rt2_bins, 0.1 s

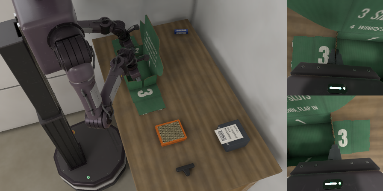R 377 -47 94, 27 -4 -96, -14 -99 0, 0. L 460 194 55, 38 -5 -92, -14 -99 -1, 2. Base. Camera 8 -861 1235, 25 51 -82, 90 -44 0

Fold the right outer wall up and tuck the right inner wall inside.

0 128 116 129 128 131 128 255 128 128 128 128 128 128 255 128 128 128
